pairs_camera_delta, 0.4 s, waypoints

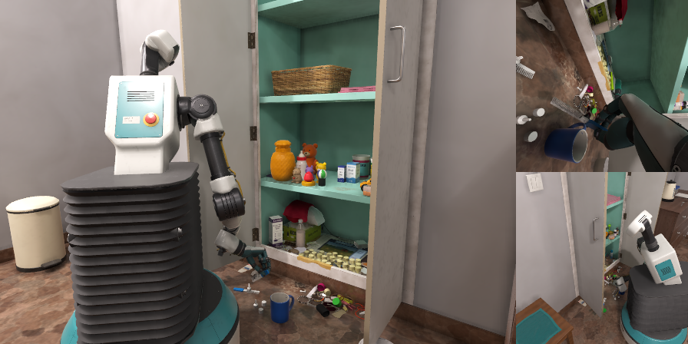R 29 425 1390, 53 83 -19, 67 -27 69, 2, tips 15 38 124, 24 54 125, 6 56 125, -10 43 56, -22 42 51. Camera 860, -2 -98 -19

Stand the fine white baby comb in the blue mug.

position x=+46 y=-46 z=-46 rotation rx=-16.4 ry=+9.8 rz=-21.3 grip=-2 thumb thumb_x=+2 thumb_y=+18 thumb_z=-6 index index_x=-2 index_y=-9 index_z=-3 middle middle_x=+0 middle_y=-8 middle_z=-4 ring ring_x=+0 ring_y=+0 ring_z=+0 little little_x=+1 little_y=+0 little_z=+0
